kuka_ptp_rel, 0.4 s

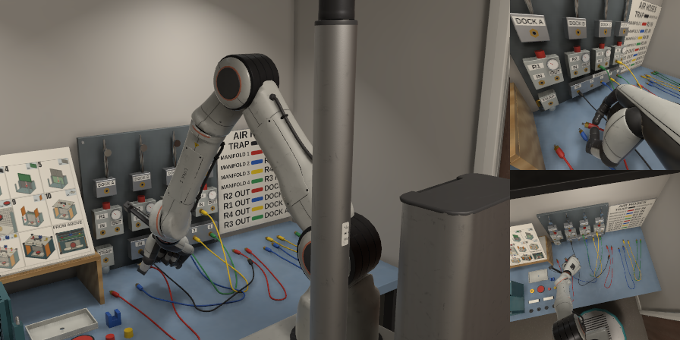R joints -10 31 118 74 -30 15, 714 47 71, 46 28 -84, 52 -86 0, 0, tips 24 52 154, 27 78 157, 9 64 89, -15 61 79, -31 60 72. Torso joints 579. Base. Camera -507 652 689, 75 -61 -25, -63 -77 -1

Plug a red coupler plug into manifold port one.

PTP_REL {A1 2.88, A2 1.91, A3 -3.95, A4 24.91, A5 -11.34, A6 -3.41}
SET_thumb({thumb_x 0.3, thumb_y 3.1, thumb_z -0.9})
SET_index({index_x 0.5, index_y -2.1, index_z -0.9})
